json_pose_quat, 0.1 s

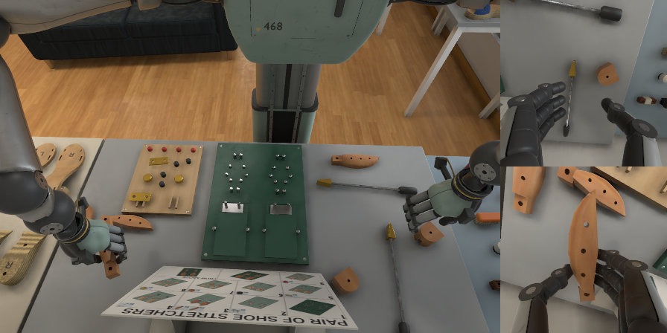R 474 -435 93, 0 0 -100, -47 88 0, 24, tips 0 -23 144, 23 23 147, 0 19 147, -23 19 146. L 371 326 136, 0 -1 -100, 0 100 -1, 55, tips 0 37 145, 23 -35 146, 0 -36 147, -23 -35 146. Base. Camera 672 -65 775, -57 -5 -82, -5 100 -2
{"right": {"position": [0.474, -0.435, 0.093], "rotation": [0.001, -0.242, 0.970, 0.000], "gripper": 0.024, "thumb": [0.000, -0.023, 0.144], "index": [0.023, 0.023, 0.147], "middle": [0.000, 0.019, 0.147], "ring": [-0.023, 0.019, 0.146]}, "left": {"position": [0.371, 0.326, 0.136], "rotation": [0.001, -0.002, 1.000, -0.004], "gripper": 0.055, "thumb": [0.000, 0.037, 0.145], "index": [0.023, -0.035, 0.146], "middle": [0.000, -0.036, 0.147], "ring": [-0.023, -0.035, 0.146]}, "base": [0.000, 0.000, 0.000]}

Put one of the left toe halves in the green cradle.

{"right": {"position": [0.456, -0.396, 0.095], "rotation": [0.001, -0.403, 0.915, 0.000], "gripper": 0.010, "thumb": [0.000, 0.006, 0.130], "index": [0.023, 0.005, 0.141], "middle": [0.000, 0.003, 0.141], "ring": [-0.023, 0.004, 0.141]}, "left": {"middle": [0.000, -0.036, 0.146]}}
